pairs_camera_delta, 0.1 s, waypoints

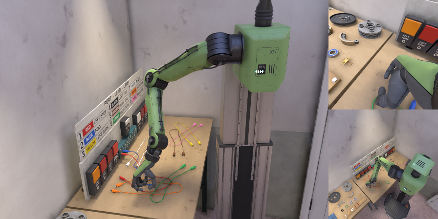R -77 354 1287, 26 97 2, -95 25 17, 13, tips 18 27 106, 17 67 108, 7 43 74, -10 41 66. Base. Camera 877, -4 -92 -39

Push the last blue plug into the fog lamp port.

position x=-3 y=-2 z=+18 rotation rx=+0.2 ry=-12.4 rz=-6.6 grip=+1 thumb thumb_x=+0 thumb_y=+0 thumb_z=+0 index index_x=+0 index_y=+1 index_z=+0 middle middle_x=+0 middle_y=+0 middle_z=-1 ring ring_x=+0 ring_y=+0 ring_z=+0 | base forward=+0 left=+0 turn_left=+0.0
